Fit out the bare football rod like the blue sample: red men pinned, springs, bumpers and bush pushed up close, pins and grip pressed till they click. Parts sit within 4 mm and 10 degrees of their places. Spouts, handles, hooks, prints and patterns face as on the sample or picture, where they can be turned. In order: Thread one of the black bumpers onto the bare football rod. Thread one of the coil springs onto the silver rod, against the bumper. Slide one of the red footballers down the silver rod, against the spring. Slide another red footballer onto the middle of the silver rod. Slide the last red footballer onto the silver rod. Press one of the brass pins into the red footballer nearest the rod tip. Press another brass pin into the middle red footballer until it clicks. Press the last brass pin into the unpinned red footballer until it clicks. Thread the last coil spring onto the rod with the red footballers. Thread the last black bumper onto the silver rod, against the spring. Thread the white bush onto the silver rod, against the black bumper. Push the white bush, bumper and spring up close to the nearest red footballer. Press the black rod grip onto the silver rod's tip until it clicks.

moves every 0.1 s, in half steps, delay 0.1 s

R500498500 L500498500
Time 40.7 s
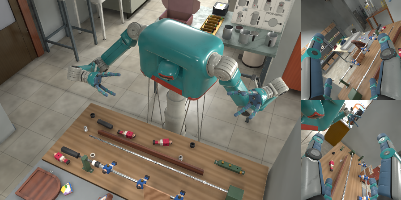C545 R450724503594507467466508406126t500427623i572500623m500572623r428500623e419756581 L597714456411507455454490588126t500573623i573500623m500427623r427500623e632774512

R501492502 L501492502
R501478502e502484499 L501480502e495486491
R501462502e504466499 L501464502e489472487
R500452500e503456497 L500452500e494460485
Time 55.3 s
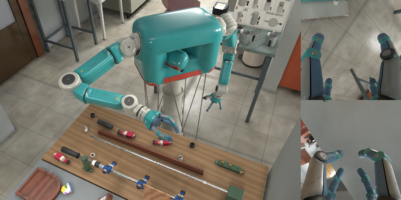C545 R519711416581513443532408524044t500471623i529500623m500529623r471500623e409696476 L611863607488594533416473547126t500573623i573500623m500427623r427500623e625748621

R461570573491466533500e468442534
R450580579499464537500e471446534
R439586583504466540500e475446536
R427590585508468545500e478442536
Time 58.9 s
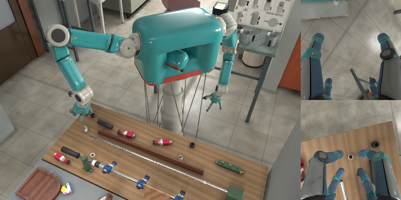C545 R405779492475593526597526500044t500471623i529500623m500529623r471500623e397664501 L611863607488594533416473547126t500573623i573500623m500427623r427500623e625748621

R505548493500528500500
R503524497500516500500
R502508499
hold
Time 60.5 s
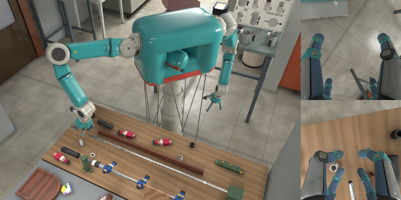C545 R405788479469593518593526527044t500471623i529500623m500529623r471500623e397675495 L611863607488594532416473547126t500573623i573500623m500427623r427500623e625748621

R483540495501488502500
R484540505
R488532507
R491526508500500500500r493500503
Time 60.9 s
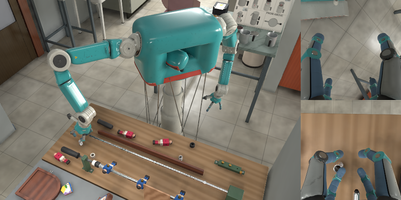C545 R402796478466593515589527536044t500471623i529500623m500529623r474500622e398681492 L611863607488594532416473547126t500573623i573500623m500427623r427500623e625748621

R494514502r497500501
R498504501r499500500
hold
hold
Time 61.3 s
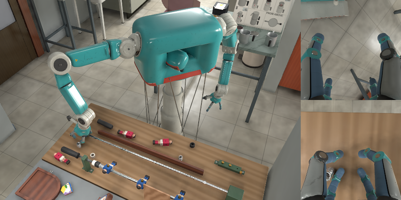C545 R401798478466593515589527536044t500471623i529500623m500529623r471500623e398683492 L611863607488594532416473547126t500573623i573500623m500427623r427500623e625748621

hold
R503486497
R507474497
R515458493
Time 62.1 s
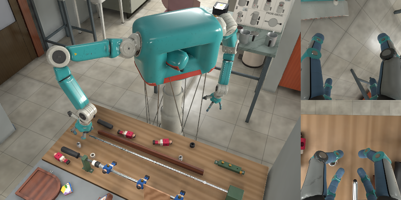C545 R406786476466593515589527536044t500471623i529500623m500529623r471500623e397675495 L611863607488594533416473547126t500573623i573500623m500427623r427500623e625748621

hold
hold
R514494499503492497500t500505500i495500500m500495500r504500500
R533486496507482492500t500505498i494500498m500494498r506500498
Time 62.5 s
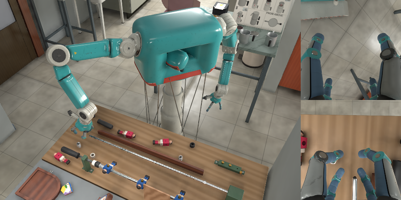C545 R407786476466593515589526539043t500472623i528500623m500528623r471500623e397674495 L611863607488594532416473547126t500573623i573500623m500427623r427500623e625748621

R565476494513468487500t500514495i481500493m500481493r519500493
R589468492517454483500t500503499i496500499m500496499r504500499
R608466487518442478500t500510497i486500495m500486495r513500495
R614468482518438475500t500495503i507500504m500507504r493500504e518514462
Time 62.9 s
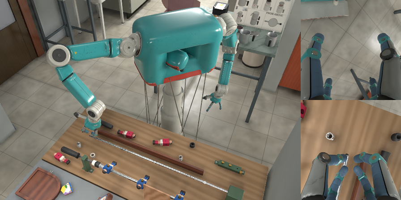C545 R429779474475595515569507572019t500482620i515500620m500515620r484500619e399675492 L611863607488594532416473547126t500573623i573500623m500427623r427500623e625748621

R615476474518434475500i507500503m500507503e525524449
R613486465518432475500e530542445
R611498456517430473500e535550441
R608506449516430472500e544548436
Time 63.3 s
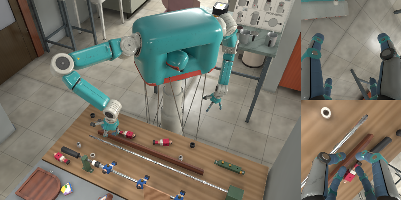C545 R454777466484597517522486597033t500476623i523500623m500523623r477500623e405683480 L611863607488594533416473547126t500573623i573500623m500427623r427500623e625748622

R605510446513430472500
R607514444510428471500
R609512453507428471500
R610510465506432472500
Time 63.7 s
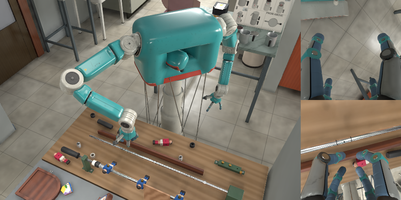C545 R478780455495598519466480592034t500476623i524500623m500524623r476500623e418693467 L611863607488594533416473547126t500573623i573500623m500427623r427500623e625748621

R612510479503434472500
R615510492501436473500
R619510507500440474500
R622510517498442476500e582534467
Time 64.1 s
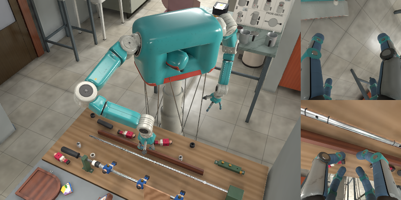C545 R501782454504598520429488569034t500476623i524500623m500524623r476500623e434703458 L611863607488594533416473547126t500573623i573500623m500427623r427500623e625748621

R623510524498442476500
R624508526497444477500 L500498500
R622508527495444475500
R621508528493446475500
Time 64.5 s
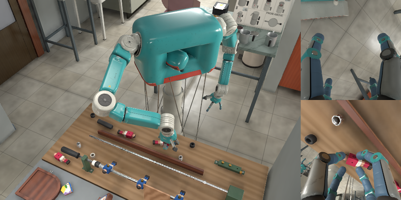C545 R528785459512597522405505532034t500476623i524500623m500524623r476500623e454710453 L611863607488594533416473547126t500573623i573500623m500427623r427500623e625748621

R614508526494448477500
R601508523494454479500
R575504516495466484500
R544502510497480490500
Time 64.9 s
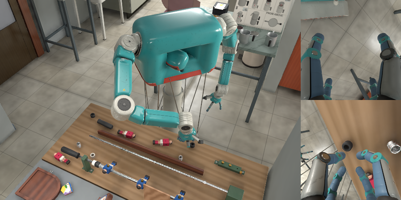C545 R552787464519596522402520496034t500476623i524500623m500524623r476500623e471715453 L611863607488594533416473547126t500573623i573500623m500427623r427500623e625748621

R519500505499492496500
R504498502499498498500
hold
hold
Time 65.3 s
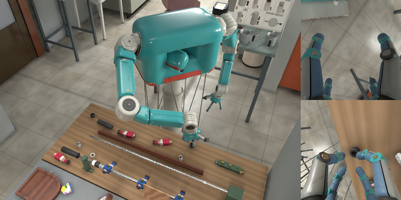C545 R553787465520595522403522494034t500476623i524500623m500524623r476500623e473716453 L611863607488594533416473547126t500573623i573500623m500427623r427500623e625748621

R501510502
R501522502
R501534504
R501540504
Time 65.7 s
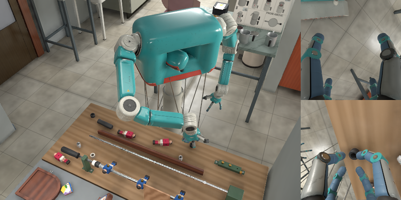C545 R553793465520595522403522494034t500476623i524500623m500524623r476500623e474718455 L611863607488594533416473547126t500573623i573500623m500427623r427500623e625748621

R501538504
R501530502
R500520500
R501510502
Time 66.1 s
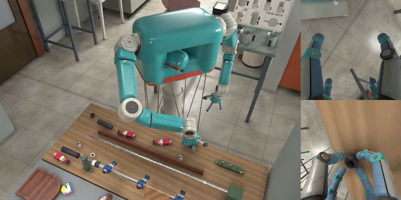C545 R554799465520595522402521494034t500476623i524500623m500524623r476500623e476722457 L611863607488594533416473547126t500573623i573500623m500427623r427500623e625748621

hold
hold
Rt500505500i496500500m500496500r505500500
Ri495500500m500495500
R500500500t500505500r506500500
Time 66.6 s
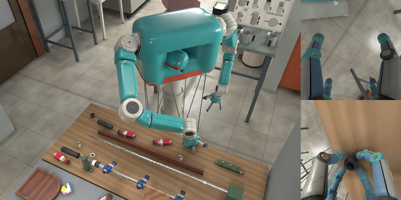C545 R554800465520595522403522494029t500479623i522500623m500522623r479500623e476722457 L611863607488594533416473547126t500573623i573500623m500427623r427500623e625748621

Rt500505500i495500500m500495500r506500500
Rt500501500i499500500m500499500r502500500
Rt500511494i484500492m500484492r517500491
Rt500521487i471500481m500471481r530500480
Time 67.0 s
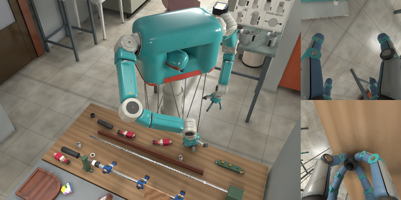C545 R554800465520595522403522494025t500481624i520500624m500520624r481500624e476723457 L611863607488594533416473547126t500573623i573500623m500427623r427500623e625748621

Rt500527481i463500471m500463471r537500470
Ri465500473m500464473r536500472
Rt500525483r535500473
hold
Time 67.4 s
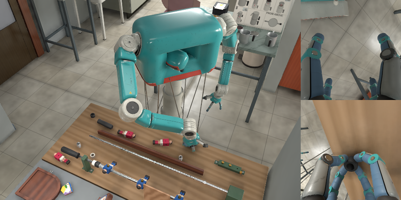C545 R554800465520595522403522494020t500484622i518500622m500518622r483500622e476723457 L611863607488594533416473547126t500573623i573500623m500427623r427500623e625748621

hold
R497480500
R492462499500504500500
R473446501499522498500
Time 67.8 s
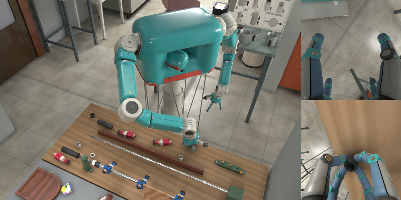C545 R553795465521595521402522498020t500484622i518500622m500518622r483500622e474721456 L611863607488594533416473547126t500573623i573500623m500427623r427500623e625748621

R448440506500542497500
R429438508505558496500
R421440510506566495500
R419444509509570492500
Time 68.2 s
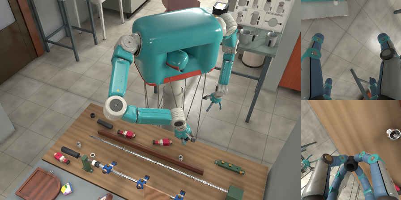C545 R539783466530594514409524534020t500484622i517500622m500518622r483500622e453715455 L611863607488594533416473547126t500573623i573500623m500427623r427500623e625748621

R420446506512570490500
R419454499517568489500e389472538
R420462490521566488500
R421474476526564487500
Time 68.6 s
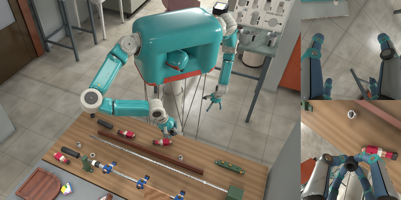C545 R522773465543590505441524577020t500484622i517500622m500518622r483500622e428709463 L611863607488594533416473547126t500573623i573500623m500427623r427500623e625748621

R422484468530562483500
R423494459535560482500
R421500450537560483500
R422504445540558483500
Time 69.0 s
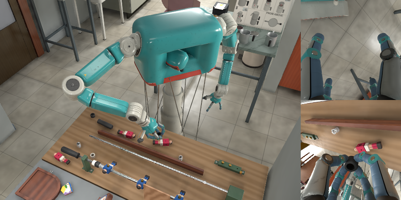C545 R505771456557582504485505599020t500484622i517500622m500518622r483500622e410701475 L611863607488594533416473547126t500573623i573500623m500427623r427500623e625748621

R423506444543556483500
R423508444547554482500
R425506445549552481500
R424504451549550481500
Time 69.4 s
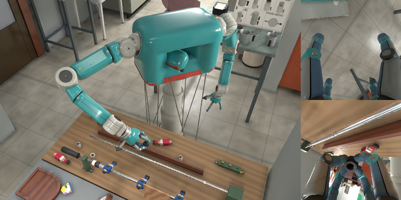C545 R485773442571570505528466590020t500484622i517500622m500518622r483500622e404698483 L611863607488594533416473547126t500573623i573500623m500427623r427500623e625748621

R425504458547548482500
R425504474547548482500
R424506492546548484500
R423506516541548484500
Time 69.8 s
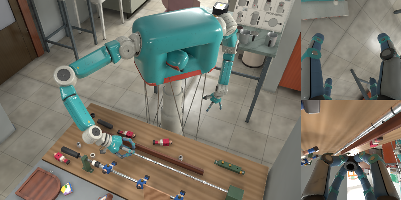C545 R471774437580560501547437562020t500484622i517500622m500518622r483500622e400700489 L611863607488594533416473547126t500573623i573500623m500427623r427500623e625748621

R422504534539546484500
R422504550537546483500
R421506561535546480500
R422506569534544478500
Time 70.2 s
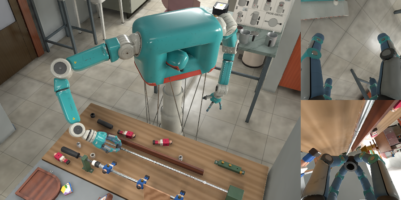C545 R451776449586549486551416519020t500484622i517500622m500518622r483500622e394696501 L611863607488594533416473547126t500573623i573500623m500427623r427500623e625748621

R423506570534542475500
R422506569534540472500
R422506569536538471500
R422506569536536468500
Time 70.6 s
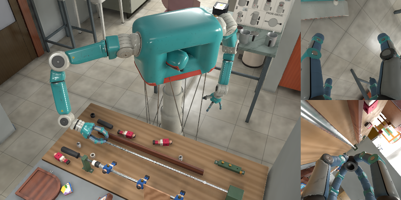C545 R434777464588537471532407482020t500484622i517500622m500518622r483500622e390693512 L611863607488594533416473547126t500573623i573500623m500427623r427500623e625748621

R422508569536532465500
R422512566537530463500
R424518556538526461500
R431528538537520463500
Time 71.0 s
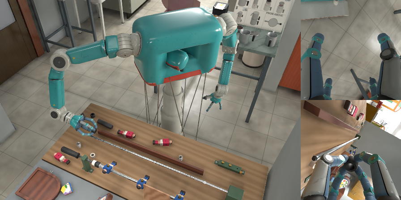C545 R416781477589521460499412452020t500484622i517500622m500518622r483500622e390702521 L611863607488594532416473547126t500573623i573500623m500427623r427500623e625748621

R440538521535514467500t500524484i465501473m501465473r534501473
R450542512532510469500i465501473m501465473r534501473
R461536506525506474500i465501473m501465473r534501474
R474524503517504483500i465501473m501465473r534501474
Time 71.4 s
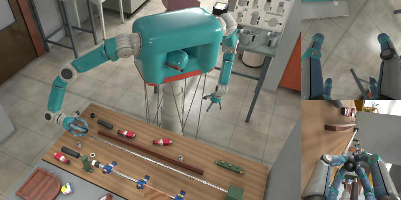C545 R406789479590511457478427435020t500484622i517500622m500518622r483500622e397724522 L611863607488594532416473547126t500573623i573500623m500427623r427500623e625748621

R487510500509502492500i465501473m501465473r534501474
Ri465501473m501465473r534501474
Ri465501473m501465473r534501474
Ri465501473m501465473r534501474
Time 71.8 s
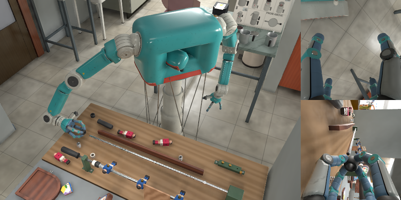C545 R405790479590510457476429434020t500484622i517500622m500518622r483500622e401729520 L611863607488594532416473547126t500573623i573500623m500427623r427500623e625748621

R502498499500500503500i465501473m501465473r534501474
R507502497502500506500i465501473m501465473r534501474
R517508492505500509500i465501473m501465473r534501474
R524510488504500512500i465501473m501465473r534502474
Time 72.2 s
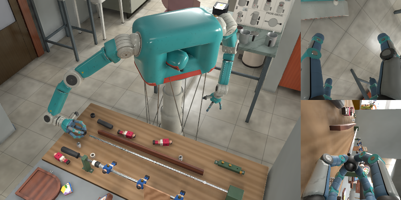C545 R408791478589515457480429432020t500484622i517500622m500518622r483500622e398725521 L611863607488594532416473547126t500573623i573500623m500427623r427500623e625748621

R527510486503500510500i465502473m501465473r534502474
R524504488502500506500i465502473m501465473r534502474
R522500490i465502473m501465473r534502474
R522498490i465502473m501465473r534502474
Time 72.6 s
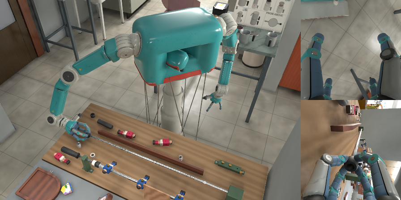C545 R413793476588519458482430431020t500484622i517500622m500518622r483500622e396720521 L611863607488594532416473547126t500573623i573500623m500427623r427500623e625748621

R522498490i465502473m501465473r534502474
R524498488i465502473m501465473r534502474
R527498486i465502473m501465473r534502474
R531498485i465502473m501465473r534502474
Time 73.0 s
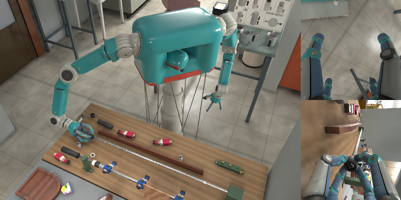C545 R418793473588519458482430431020t500484622i517500622m500518622r483500622e395719520 L611863607488594532416473547126t500573623i573500623m500427623r427500623e625748621

R533498484i465502473m501465473r534502474
R533498484i465502473m501465473r534502474
R533498484i465502473m501465473r534502474
R531498485i465502473m501465473r534502474
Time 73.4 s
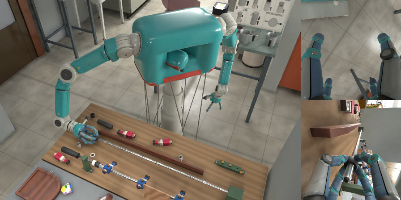C545 R425793470589519458482430431020t500484622i517500622m500518622r483500622e395717519 L611863607488594532416473547126t500573623i573500623m500427623r427500623e625748621

R527498486i465502473m501465473r534502474
R520498489i465502473m502465473r534502474
R511498494i465502473m502465473r534502474
Ri465502473m502465473r534502474
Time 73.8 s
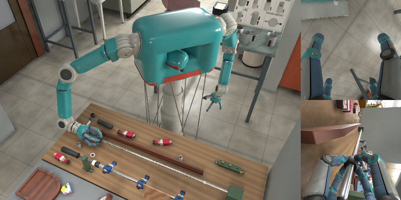C545 R429793468589519458482430431020t500484622i518500622m500518622r483500622e395717518 L611863607488594532416473547126t500573623i573500623m500427623r427500623e625748621

R502498499i465502473m502465473r534502474
Ri465502473m502465473r534502475
Ri465502473m502465473r534502475
Ri465502473m502465473r534502475
Rt500521487i469502478m502469478r530502479
Rt500509496i485501493m501485493r514501494
Rt500499500i500500501m500500501r500500501
R500498500t500498500i502500500m500502500r498500500
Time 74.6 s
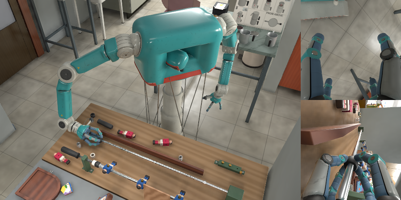C545 R429793468589519458482430431024t500482623i519500623m500519623r482500623e395716518 L611863607488594532416473547126t500573623i573500623m500427623r427500623e625748621

Rt500497499i502500499m500503499r497500499
Rt500497499i503500499m500503499r497500499
Rt500491500i509500500m500509500r490500500
Rt500492501m500508501
Rt500493501
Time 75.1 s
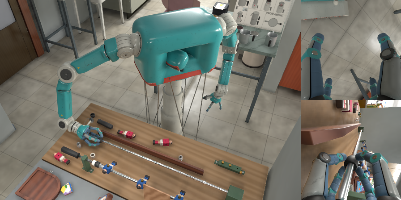C545 R429793468588519458482430431035t500476622i524500622m500524622r476500622e395716518 L611863607488594532416473547126t500573623i573500623m500427623r427500623e625748621

hold
hold
hold
R498498501
R487498506
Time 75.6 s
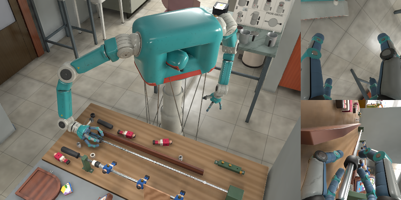C545 R428793468589519458482430431044t500471623i529500623m500529623r471500623e395716518 L611863607488594532416473547126t500573623i573500623m500427623r427500623e625748621

R472496513
R461484519
R455470524
R454462519506500501500
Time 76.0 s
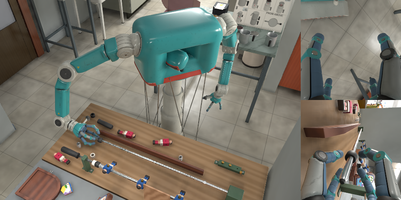C545 R421790472588519458482430431044t500471623i529500623m500529623r471500623e393714520 L611863607488594532416473547126t500573623i573500623m500427623r427500623e625748621

R459462513514500501500
R463470502532496505500
R466484489552494510500
R469492481564496512500
